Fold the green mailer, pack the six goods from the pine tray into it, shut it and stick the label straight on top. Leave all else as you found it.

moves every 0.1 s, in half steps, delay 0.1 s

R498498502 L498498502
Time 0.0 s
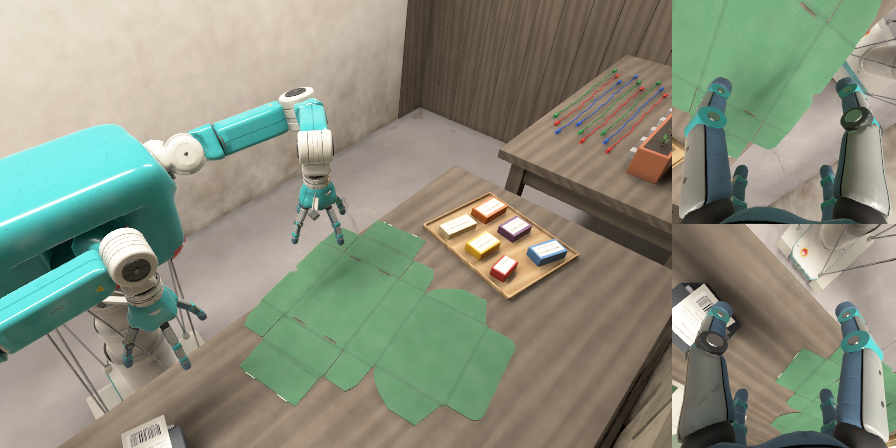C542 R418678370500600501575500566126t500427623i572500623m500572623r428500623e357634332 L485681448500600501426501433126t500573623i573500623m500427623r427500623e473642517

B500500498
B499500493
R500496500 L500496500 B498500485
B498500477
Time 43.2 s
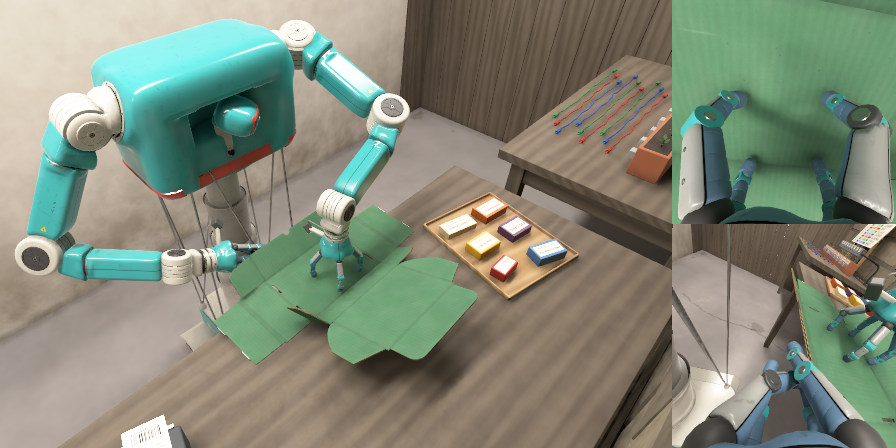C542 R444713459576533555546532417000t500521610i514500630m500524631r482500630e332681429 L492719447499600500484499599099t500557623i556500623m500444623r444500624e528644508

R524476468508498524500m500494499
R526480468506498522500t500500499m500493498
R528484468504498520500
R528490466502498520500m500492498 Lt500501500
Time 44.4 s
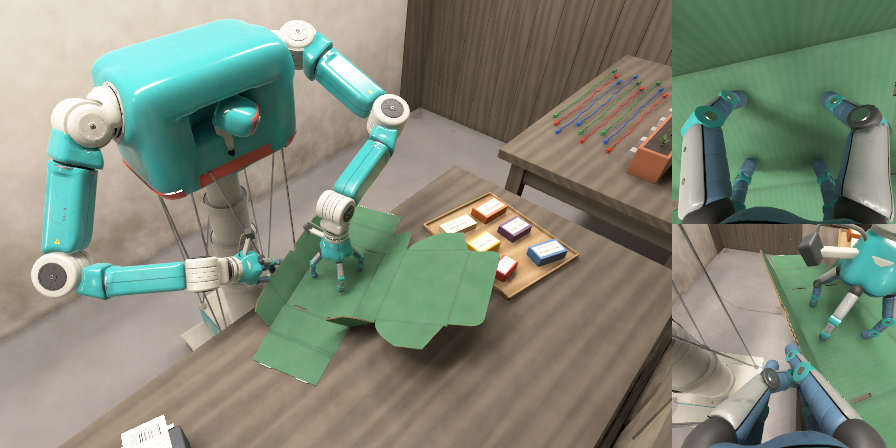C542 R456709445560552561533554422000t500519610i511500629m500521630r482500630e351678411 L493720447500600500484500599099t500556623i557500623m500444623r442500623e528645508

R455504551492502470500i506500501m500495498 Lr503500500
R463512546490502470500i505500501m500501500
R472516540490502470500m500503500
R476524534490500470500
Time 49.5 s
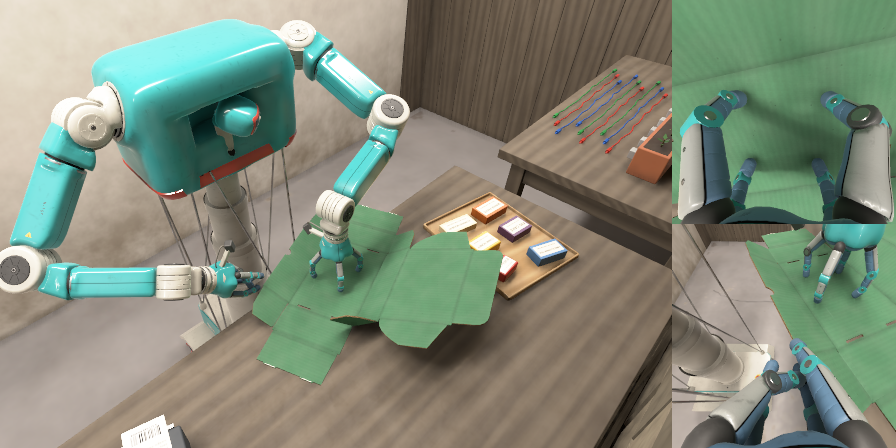C542 R442710432562557554517558420000t500521610i518500631m500524630r482500630e337668406 L493720447500600500484500599099t500556623i557500623m500444623r444500623e528645508

R404538473514540476500
R406552479514542476500
R412560481512542476500 Lr501500501
R436564483508534482500
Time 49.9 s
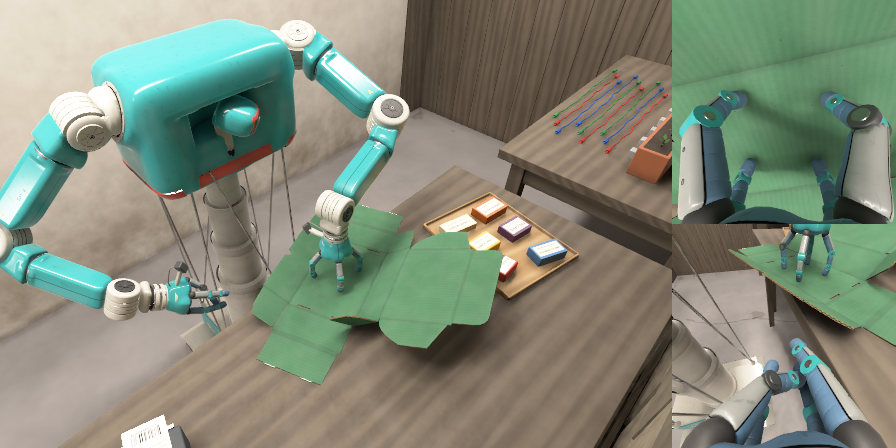C542 R424716425581543540506563422000t500521610i518500631m500524631r482500630e314667427 L492720447500600500484500599099t500556623i556500623m500444623r444500623e528645508

R468566484506522488500 Li499500501
R494564484
R512556486500502498500
R536530490
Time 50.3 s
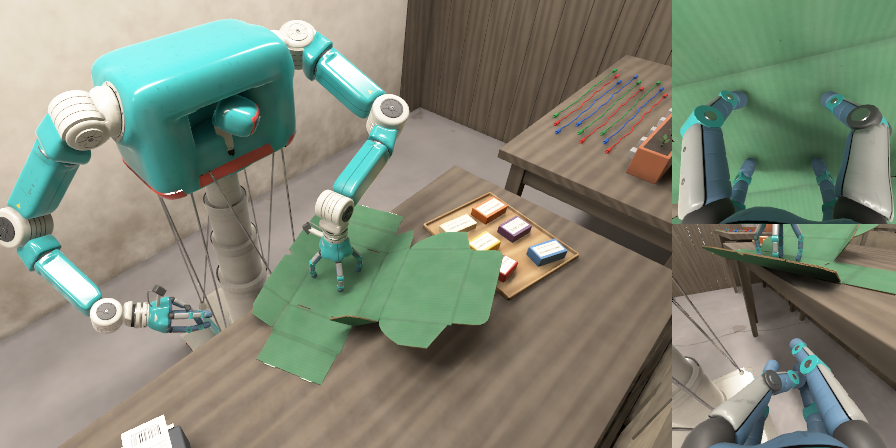C542 R412730422592531524496568426000t500520610i518500631m500524631r482500630e315675445 L492720447500600500484500599099t500556623i556500623m500444623r444500623e528645508

R556502493 Li499500500
R554480493m500497499
R540466494
R520450496500496502500
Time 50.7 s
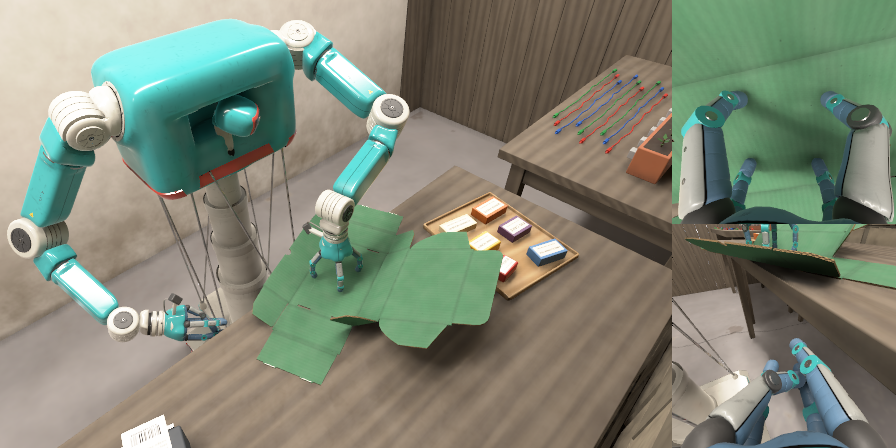C542 R422735419592530524497567426000t500520610i518500631m500524631r482500630e322680441 L492720447500600500484500599099t500556623i556500623m500444623r444500623e528645508

R508436498
R506432502500496500500
R512432504500492500500e482470462
R524436500500484500500e501472442
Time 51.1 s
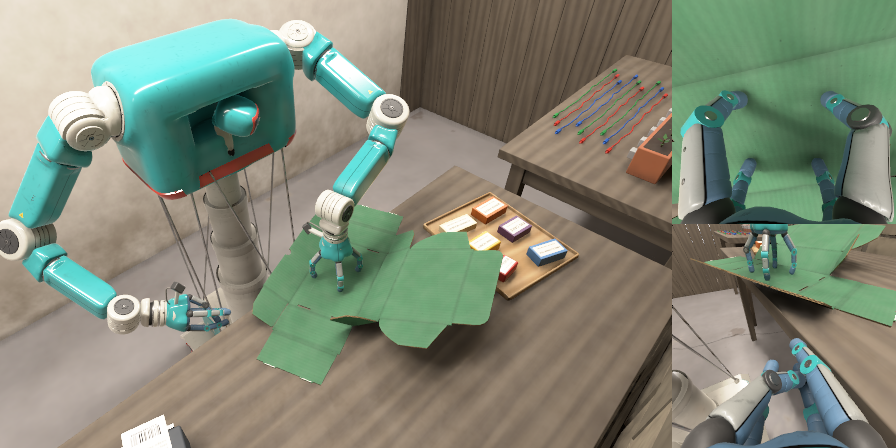C542 R425722418591531526498567426000t500521610i518500631m500524630r482500630e318675436 L492720447500600500484500599099t500556623i556500623m500444623r444500623e528645508

R534442496498478502500
R540446494498472504500
R546450495498468504500 Lr500500499
R550458499498470504500
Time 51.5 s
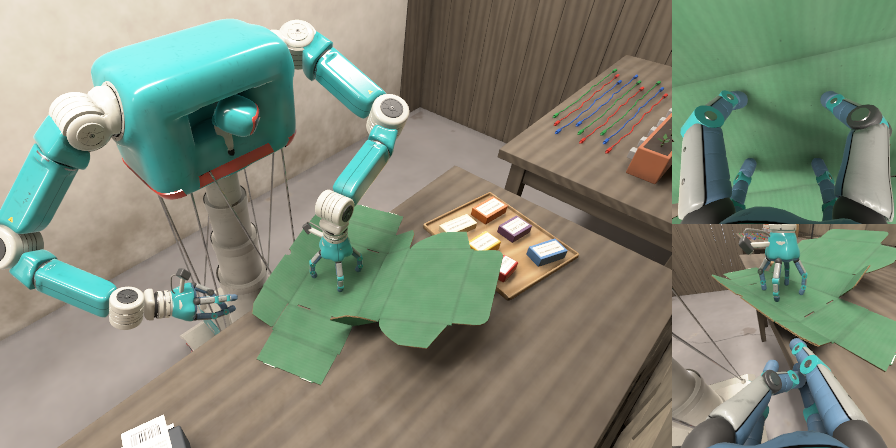C542 R432710418586533540509567426000t500521610i518500631m500524630r482500630e322670421 L492720447500600500484500599099t500556623i556500623m500444623r444500623e528644508

R554466507496474506500
R558476515494476508500
R560482523492480510500
R562484527490482512500 Li499500500r500500501
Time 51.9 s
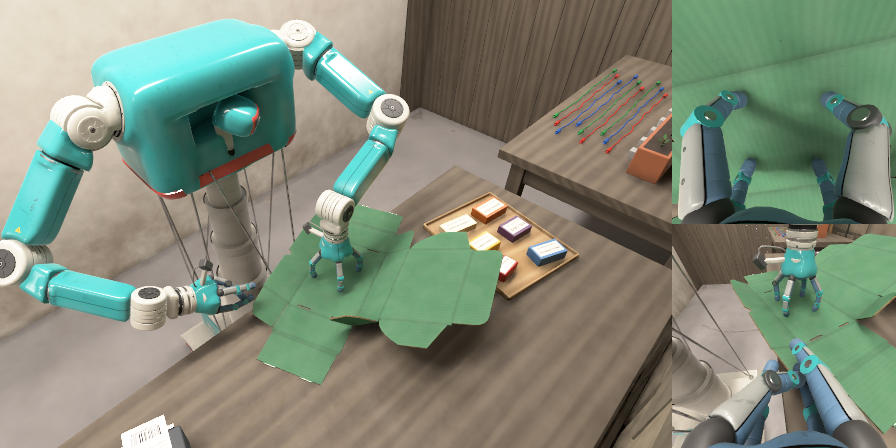C542 R444703420574538555521565427000t500521610i518500631m500524630r482500630e335668407 L492720447500600500484500599099t500556623i556500623m500444623r444500623e528645508

R560486527490484514500 Li499500500
R558490531488490514500 Li500500499
R556496537486494516500 Li501500500
R552504541484498516500 Li500500501
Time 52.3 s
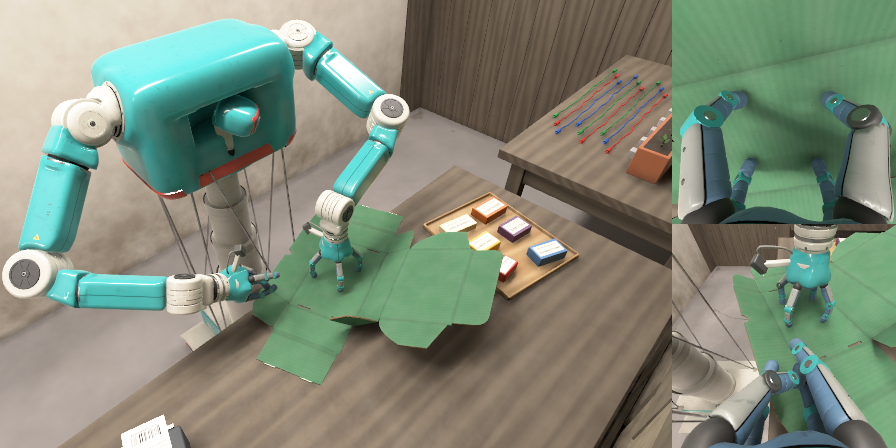C542 R457701426563549560524562425000t500521610i518500631m500524630r482500630e351666399 L492720447500600500484500599099t500556623i556500623m500444623r444500623e528644508

R546508539484500514500m500497500 Li500500501
R528504526490500508500
R506500506498500502500
R474496480508500494500
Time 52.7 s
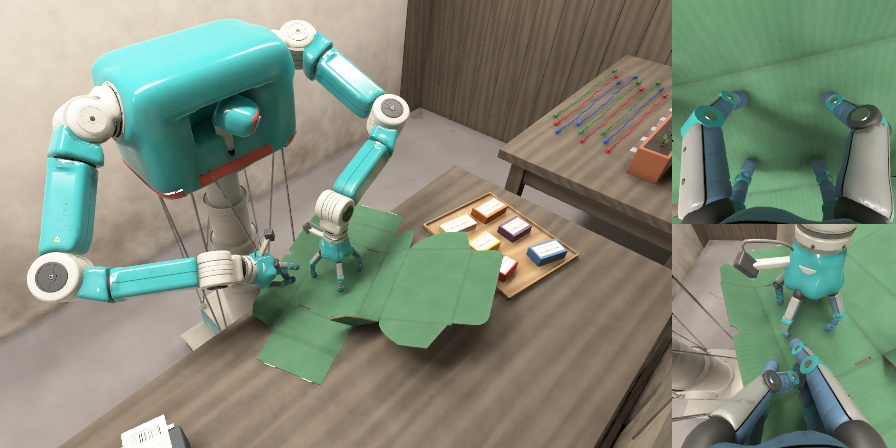C542 R466702433557560556519556419000t500521610i518500631m500524631r482500630e364665396 L492720447500600500484500599099t500556623i556500623m500444623r444500623e528644508

R450492459514500486500
R441492455516502482500
R440496461516506482500 Li500500499
R440506469514512484500
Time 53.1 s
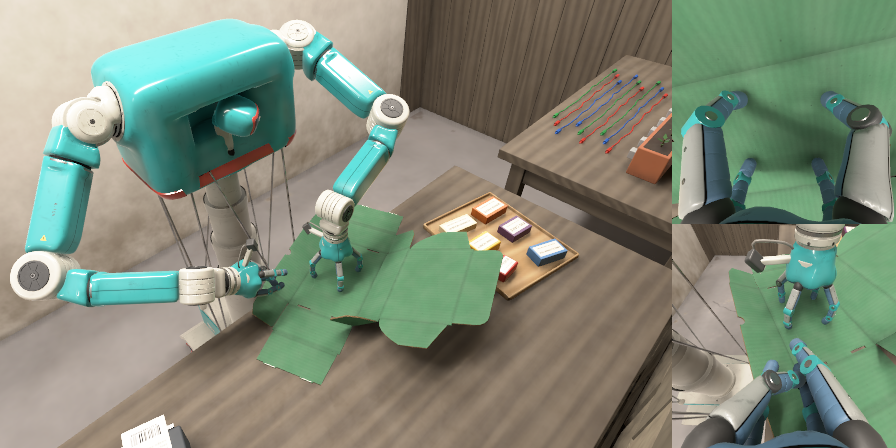C542 R458701427562551560523561424000t500520610i518500631m500525631r482500630e353666398 L492720447500600500484500599099t500556623i556500623m500444623r444500623e528644508

R444512477512516486500
R466508490 Li501500500
R488502498
R500500500500500500500
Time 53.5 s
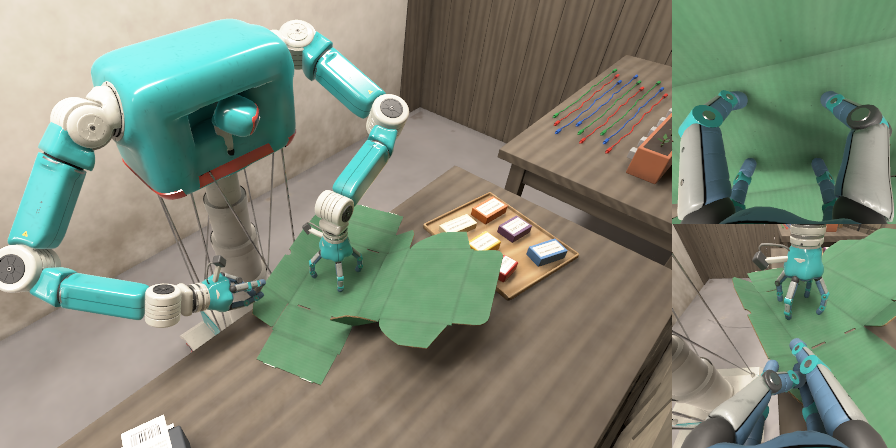C542 R447703421572540557522565427000t500520610i518500631m500525631r482500630e339668405 L492720447500600500484500599099t500556623i556500623m500444623r444500623e528644507

hold
L500494504
Rm500497499 L504466516500496504500i500500501
R500496502 L510438532498490508500
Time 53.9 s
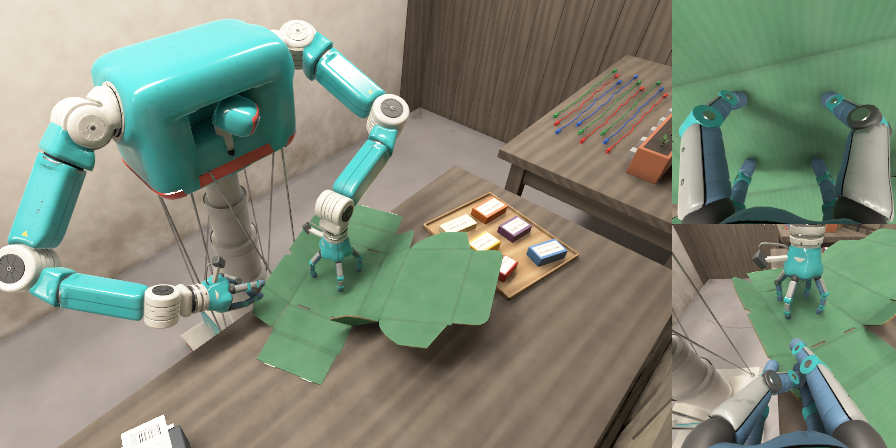C542 R447703421572540557522565427000t500520610i518500631m500525631r482500630e339668405 L492720447500600500484500599099t500556623i556500623m500444623r444500623e528644508

L513446552494474518500
R502494506 L515472566492458528500
R518478522502504506500 L517490570492450532500
R538464542502508514500 L515494568492448534500
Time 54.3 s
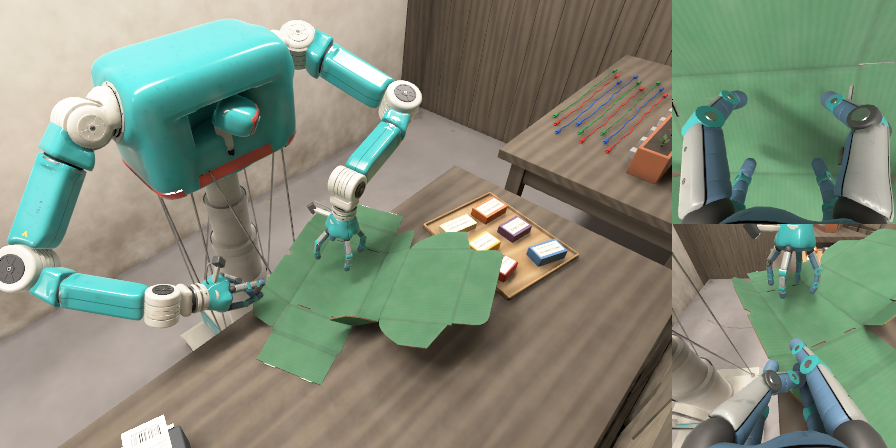C542 R447703421572540557522565427000t500521610i518500631m500524630r482500630e339668405 L495711456491599496470501595099t500556623i556500624m500444623r444500623e538641522

R557472555504514524500 L515496568490446534500i500500499
R573488563506520532500 L515498570490446534500
R581496565508522534500 L515498570490448534500
R581498563508522536500 L515498568490448534500
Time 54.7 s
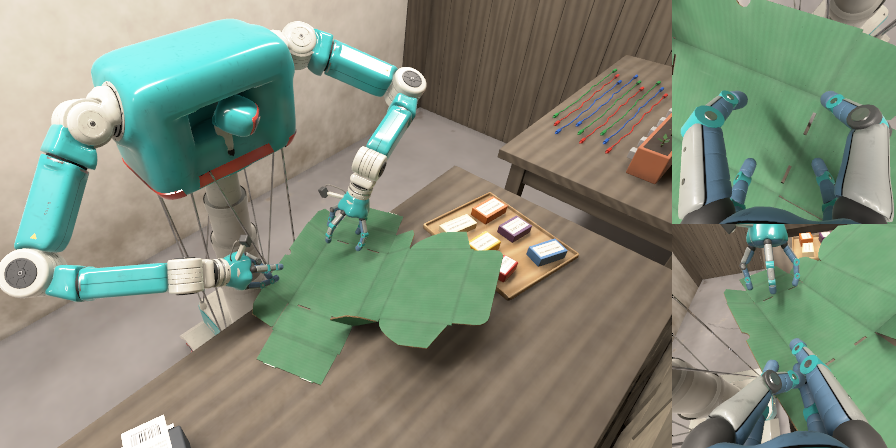C542 R460699433569550552504569428000t500521610i518500631m500524630r482500630e350665398 L498710472468592479432493573099t500556623i556500623m500444623r444500623e543644549

R581498563506522536500 L515498570490448534500
R581496563506522536500 L515498570490448534500
R581496563508522536500 L513498568490448532500
R581498565508522536500 L513498568490446532500
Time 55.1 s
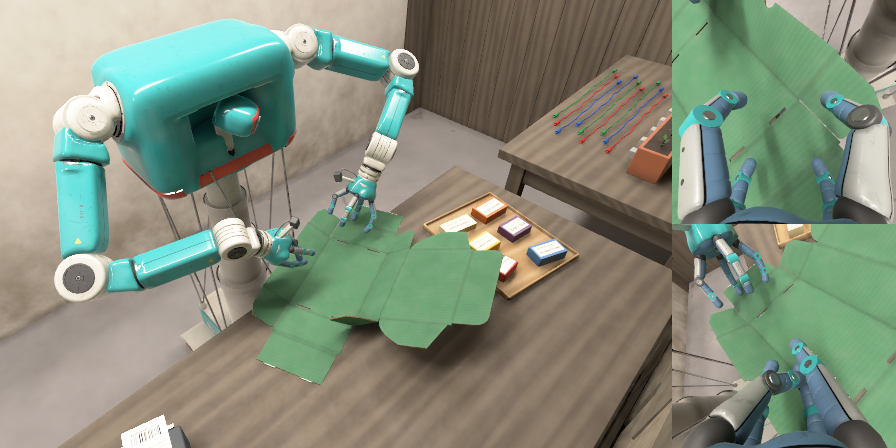C542 R478699447561565545475570433000t500521610i518500631m500524630r482500630e376670400 L502710486458580458412476542099t500556623i556500623m500444623r444500623e541641576

R579500565506520534500 L513498570490446534500
R579502563506518532500 L511498570490448534500
R569512557504514524500 L497500568490452530500
R557522553502510516500e571488551 L479504566492456526500
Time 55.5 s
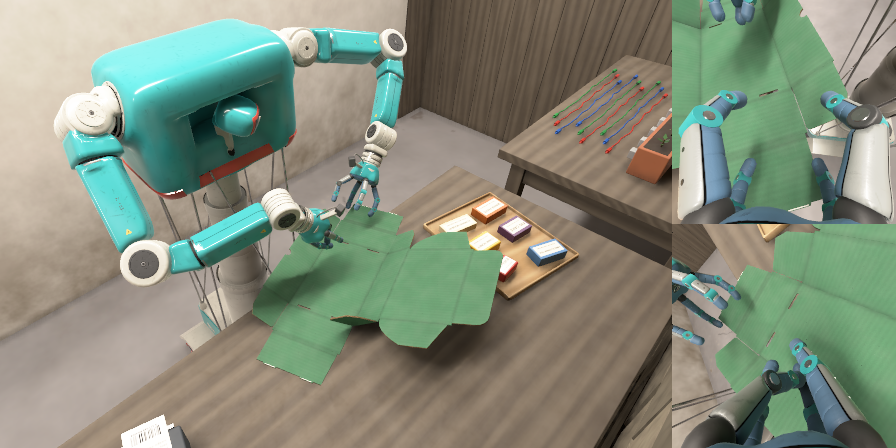C542 R495700461549577541448563442000t500521610i518500631m500524630r482500630e403670411 L505709501460565436412454508099t500556623i556500623m500444623r444500623e533634596

R547534549502506510500e553492549 L449506559494470518500e453498555
R543542547e541498550 L419512549498488508500e476496528
R538546540500502500500e531502548 L426528527
R530546532m500497500 L452546507500500500500
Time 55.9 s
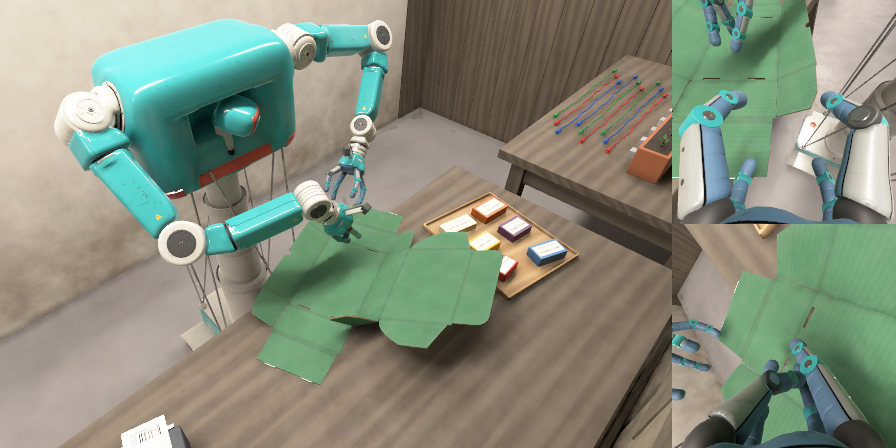C542 R505706470543581540440559446000t500521610i518500631m500524630r482500630e416668423 L497710512468557425419442491099t500556623i556500623m500444623r444500623e524633608

R518540522 L478540500
R506534510
R500520500
R498510498
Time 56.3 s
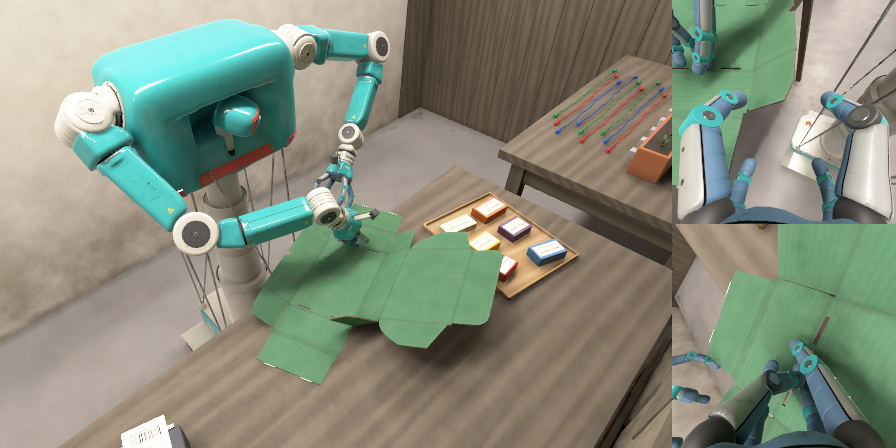C542 R511716477544581539440559446000t500520611i518500631m500522631r482500630e419669430 L488717514468557424419442491099t500556623i556500623m500444623r444500623e523639607

hold
hold
Rt500501498m500499500
Rt500501499
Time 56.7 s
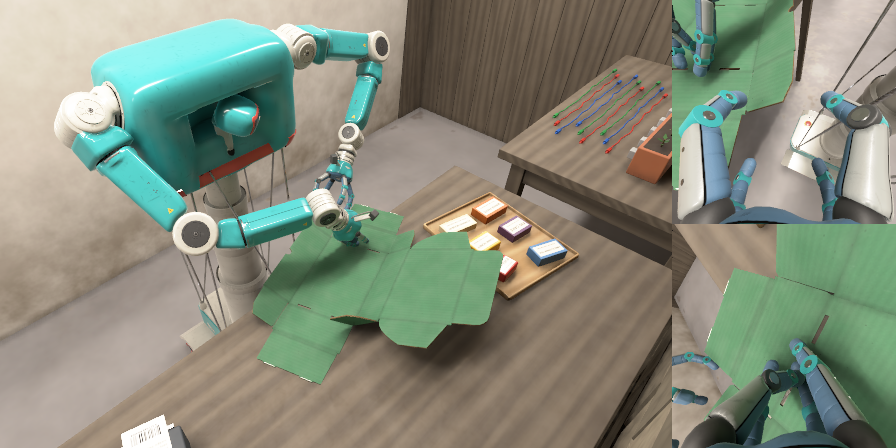C542 R511716477544581539440559446000t500519611i518500631m500521630r482500630e419669430 L488717514468557425419442491099t500556623i556500623m500444623r444500623e523639607

Rt500501499m500500499
Rm500500499 L502500500
R500506500t500501499
Rm500499500
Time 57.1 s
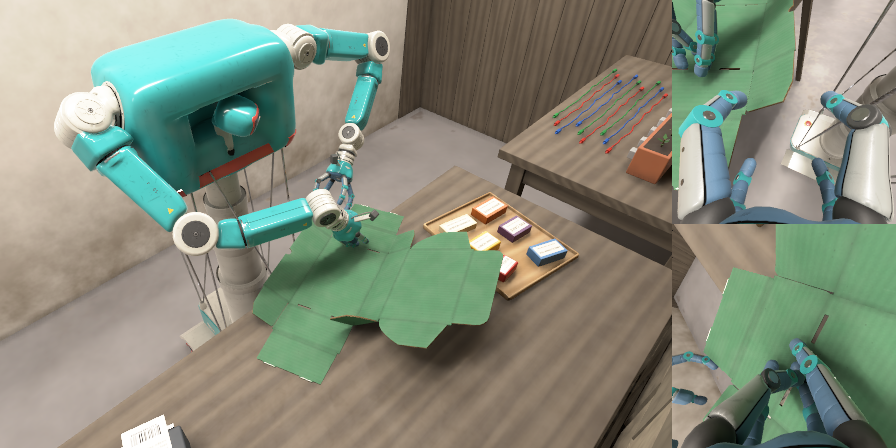C542 R511717477544581539440559446000t500519611i518500631m500520629r482500630e419669430 L488717514468557425419442491099t500556623i556500623m500444623r444500623e523639607

hold
hold
L510494494
Rm500498500 L520492488500502500500
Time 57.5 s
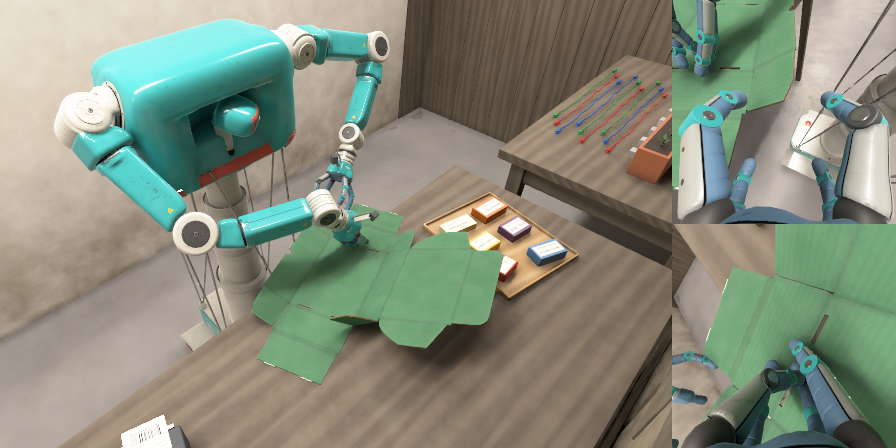C542 R511717477544581539440559446000t500519611i518500631m500520629r482500630e419669430 L488718514468557425419442491099t500556623i556500623m500444623r444500623e523639607

Rt500500499m500497499 L526494494500510500500
Rm500495499 L528496504500518502500
Rt500500499m500494498 L528498508500520502500
Rm500493498 L528496506500520500500
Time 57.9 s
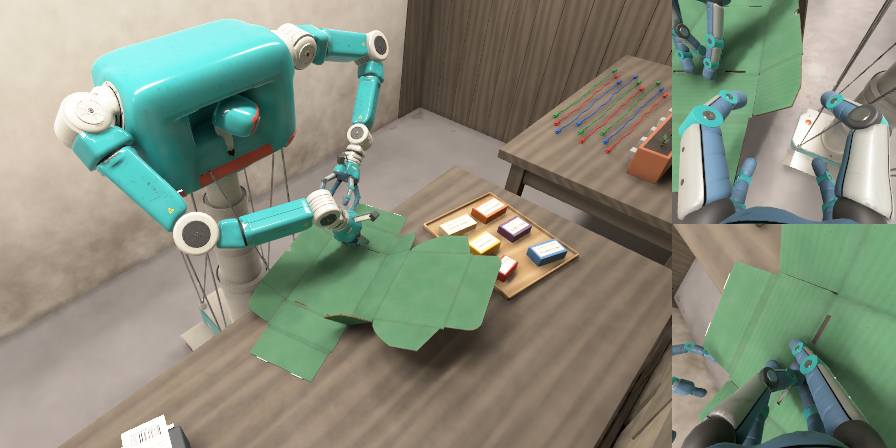C542 R511717477544581539440559446000t500518611i518500631m500519628r482500630e419669431 L493717513462557427419442496098t500556623i556500623m500444623r444500623e521640608

Rt500501500m500493498 L528496504500520500500m500499500
Rm500497499 L528496504500520500500
Rm500501500 L528496504498520500500
Rt500501499m500502500 L530496502498520500500
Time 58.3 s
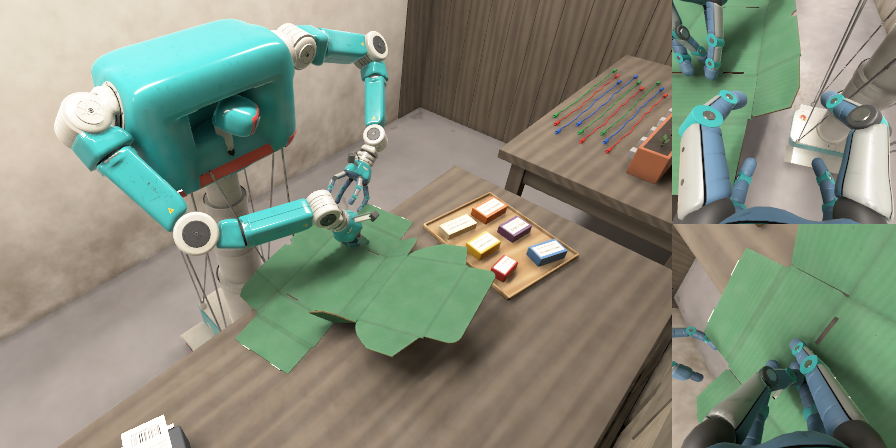C542 R511717477544581539440559446000t500518611i518500631m500519628r482500630e419669431 L499717515451557434419441509098t500556623i556500623m500444623r444500623e522641608

Rm500502501 L530498500500520500500
L528498500500520500500
Rm500501501 L516498500500512500500
Lm500498500
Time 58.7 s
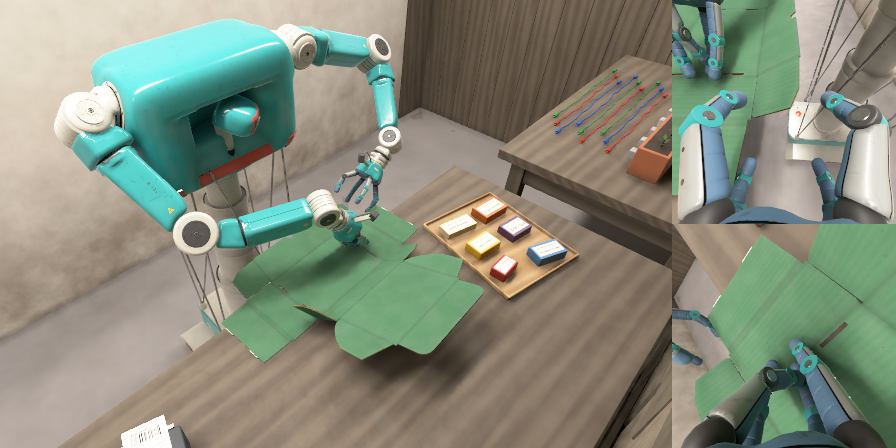C542 R511717477544581539440559446000t500518611i518500631m500519628r482500630e419669431 L506717515442557442422442521098t500556623i556500623m500444623r444500623e524643604

Rm500501501 L500498500
Rm500500501
R496496498m500499500 L500494500
R486468490500500500500m500497499 L498468502
R470440478498498496500m500495499 L502444496
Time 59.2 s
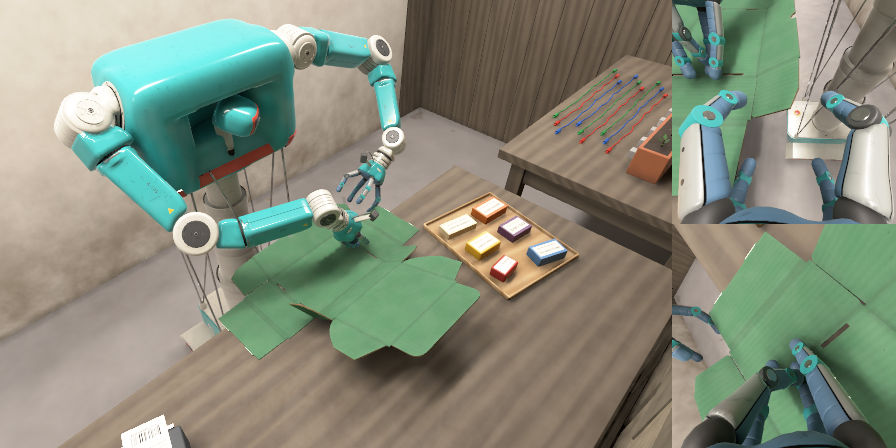C542 R511717477544581539440559446000t500518611i518500631m500520629r482500630e419669430 L506717515441557443422442522099t500556623i556500623m500443623r444500623e524643603

R436444457494492486500m500501500e431528447 L528446462m500501500
R403468437488488476500m500503500 L557460425500502498500
R389486425486486470500t500501499m500503500 L557476401500514490500
R385490425486484470500m500502500 L539488396502526478500
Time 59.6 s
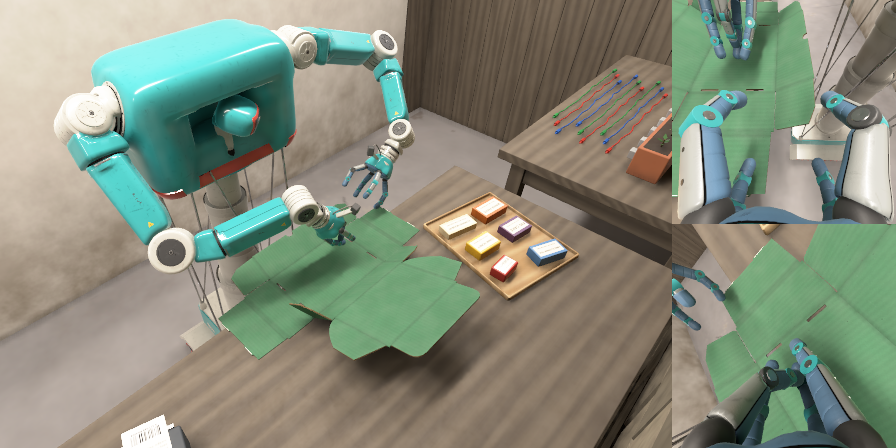C542 R498707467550578538449562440000t500519611i518500631m500522629r482500630e405674419 L513707507441557443422442523099t500556623i556500623m500443623r444500623e529639599

R383490427486484470500t500501500m500499500e351498434 L509498410502538468500
R383490429484484468500t500502500e347480440 L483504426502546462500
R383492431484482466500t500503500m500498501e343464450 L469506432504550460500
R385494433484480464500t500503499e345442456 L467508436504550460500
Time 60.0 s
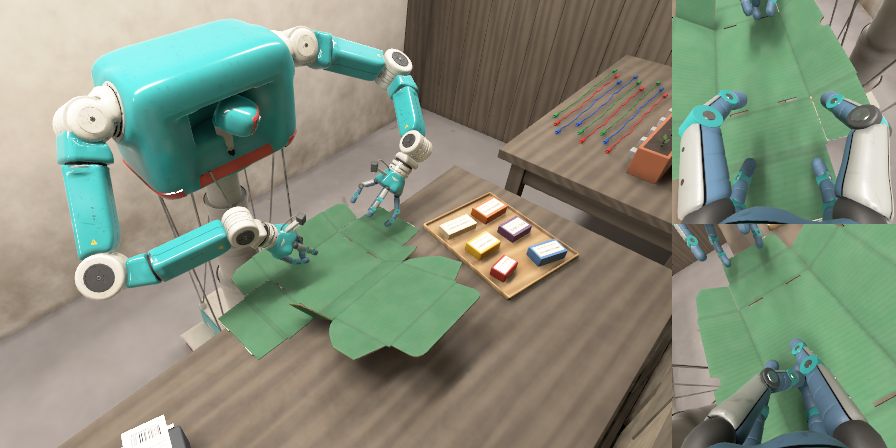C542 R473705451564568536471564429000t500520610i518500631m500523629r482500630e372675405 L516707488442571460420459544099t500556623i556500623m500444623r444500623e538645578

R387498445480478458500t500502499e356416458 L469508438504548460500
R388504459479476454500m500498500e385394457 L469508440504546460500
R404504473481478456500 L473506448504542464500
R424502477482482462500 L477504456502536470500
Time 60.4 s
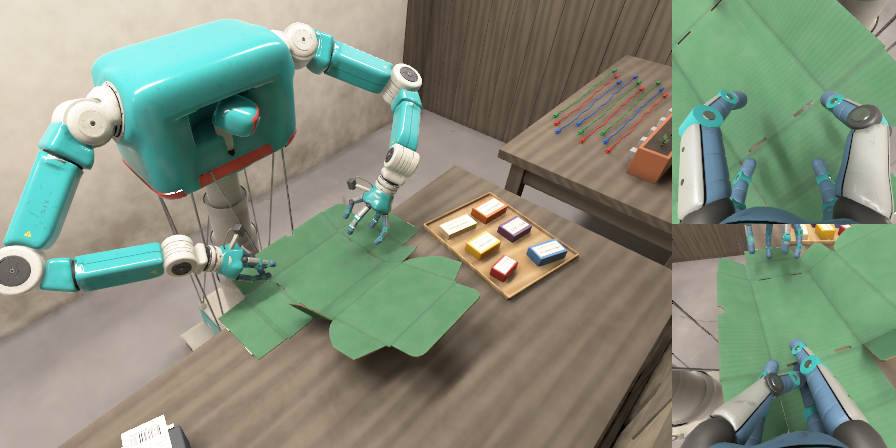C542 R449705439576552539503557418000t500521611i518500631m500525631r482500630e341658396 L509710474456588482432481571099t500556623i556500623m500444623r444500623e542647555

R434504477482484464500e507408454 L478504460502532474500
R424504473480482458500e496436476 L475506454502538470500
R406508477479476452500 L469508444504546464500
R410532483481476454500 L465512436504548460500
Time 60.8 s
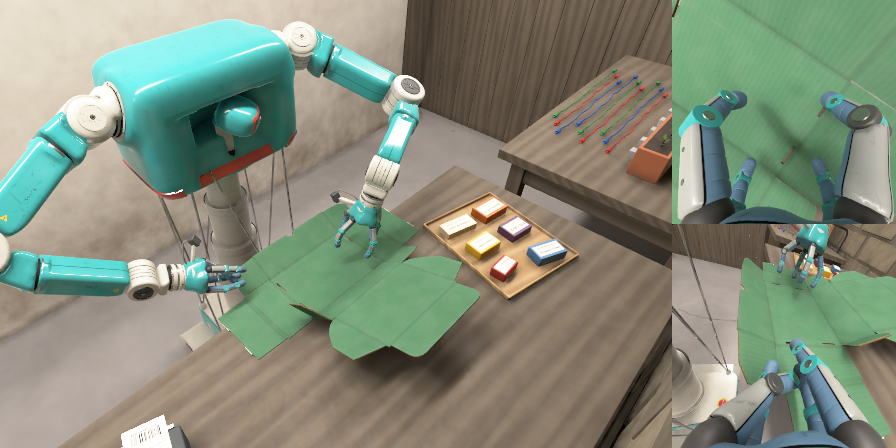C542 R432706433584534543529539413000t500521611i518500631m500525631r482500630e338639388 L505712465474596493452493587099t500556623i556500623m500444623r444500623e541647537

R432564491484480462500 L465520434504546462500
R466588504490488476500 L471532444502532474500
R498598512 L476542458500514488500
R532584530 L486544480
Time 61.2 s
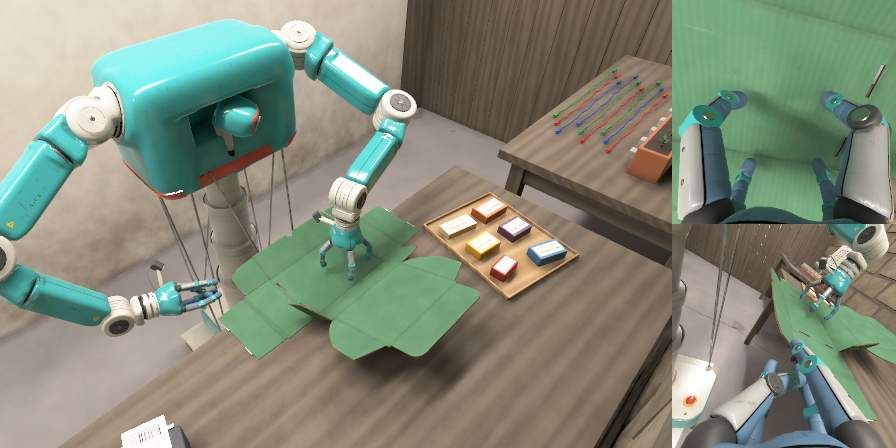C542 R417719431584516552549517415000t500521611i518500631m500525631r482500630e338646391 L498717451498600500481499598099t500556623i556500623m500444623r444500623e532646515

R557558551 L496538494
R575530565 L500534504
R583510569 Li500500501
R587502571t500502498 Lr502500501
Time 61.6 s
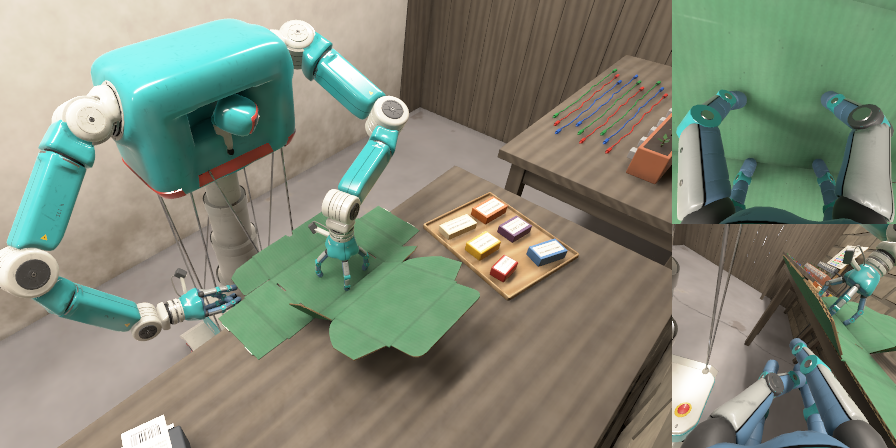C542 R428732442584515552550517415000t500521611i518500631m500525631r482500630e348662397 L496720448501600499482501598099t500556623i556500622m500444623r442500623e529648511

R581504573 Lt500500501i500500502
R561514565 Lr503500501
R537528550 Lm500499501
R518522530t500501499
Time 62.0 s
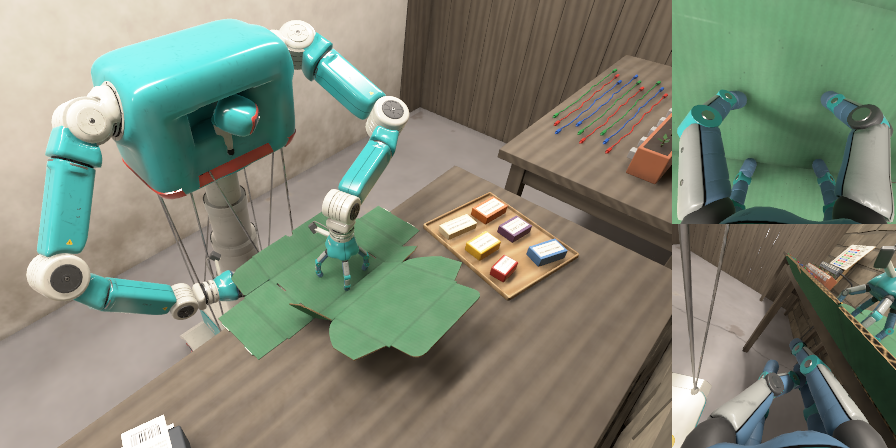C542 R443733456584515552550517415000t500521611i518500631m500525631r482500630e356673404 L496720448500600499482501598099t500556623i556500622m500444623r442500623e529648511

R506508512t500502499 Lr504500501
hold
Li500500502
Rt500501498
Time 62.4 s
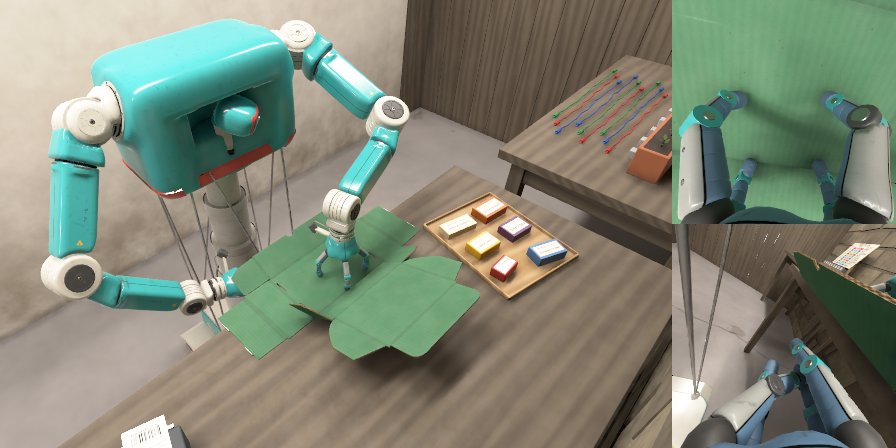C542 R446737462584515552549517415000t500521611i518500631m500525631r482500630e358676407 L496720448500600499482500598099t500556623i556500623m500444623r442500623e529648511

Lr505500502
R502498494
R504498492t500501499
hold
Rt500502498 Lr506500502
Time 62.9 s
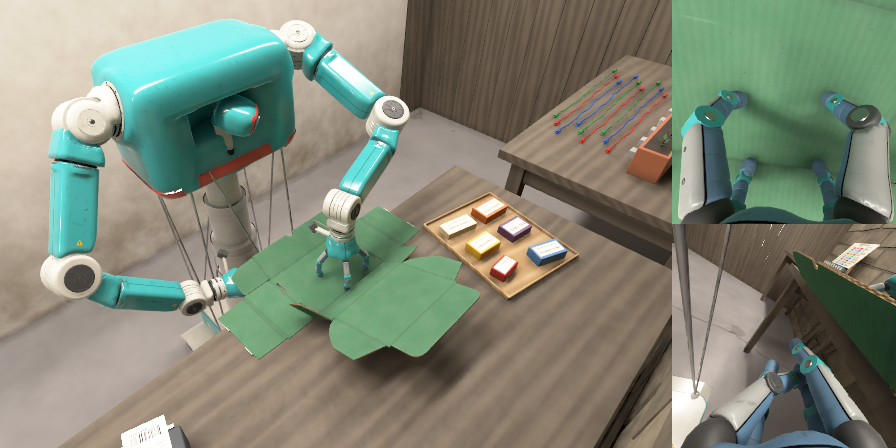C542 R447737461584515552549517415000t500521611i518500631m500525631r482500630e358676407 L496720448500600499482501598099t500556623i556500623m500444623r442500623e529648511

Rt500502498 Lm500498500
hold
R500496500t500502499 Li500500501r507500502
R494482506500498502500
R490470510498498504500
R492464508498498504500
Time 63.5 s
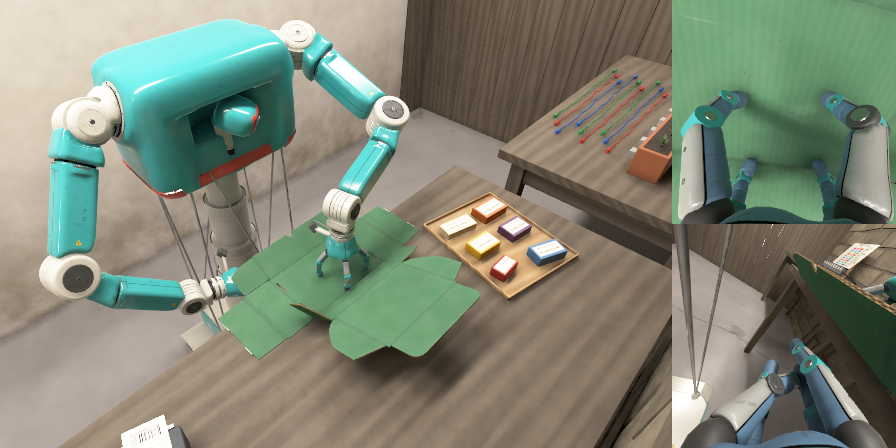C542 R446735462584516552550517415000t500521611i518500631m500525631r482500630e357675406 L496720448500600499482501598099t500556623i556500623m500444623r442500623e529648511

R496462506498498504500 Lr508500502
R500460502498498504500
R500458498500498504500
R504458494502498508500t500501498 Lm500497500
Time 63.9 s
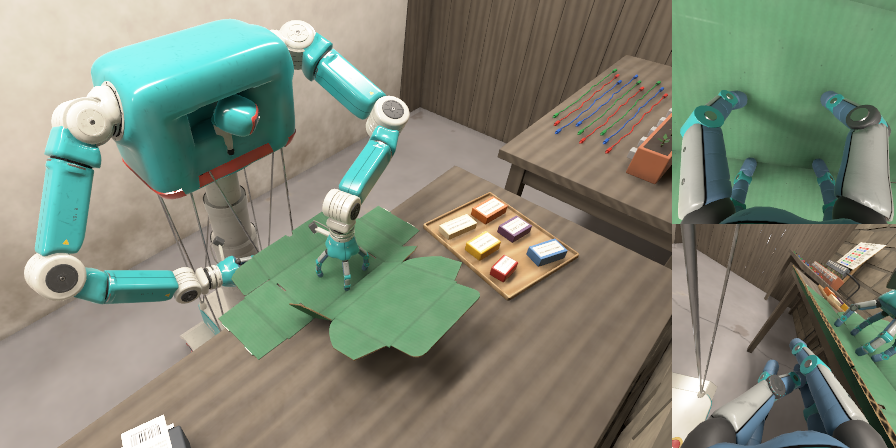C542 R444728463583519553550516415000t500522611i518500631m500525631r482500630e352672403 L496720448500600499482501598099t500556623i556500623m500444623r442500623e529648511

R510460492502498512500 Lr509500502
R512460490504498514500i501500500
R512460488506498516500t500501499
R516462484506498518500t500502498
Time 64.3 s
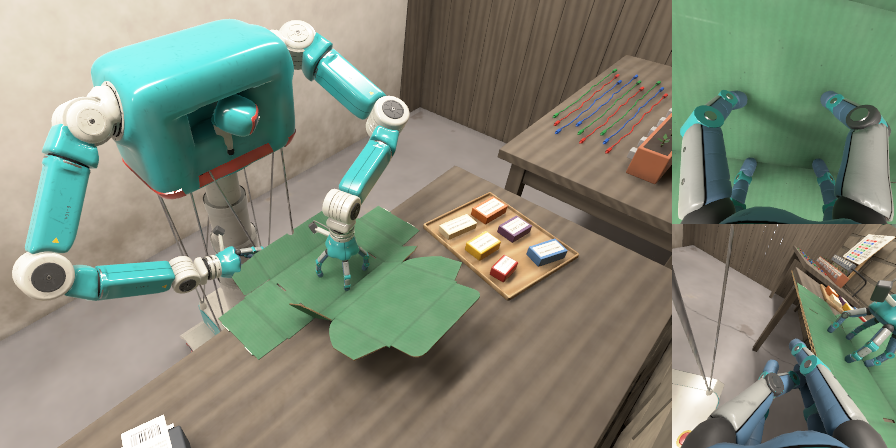C542 R445719462580525554550522416000t500521611i517500631m500525631r482500630e351667399 L496720448500600499482501598099t500556623i556500623m500444623r442500623e529648511

R518462482506498520500t500501499 Li500500501r510500502
R522464478508498522500t500502499i500500499m500496500
R524468472508498522500i499500500m500495499
R526474468508498524500t500502498
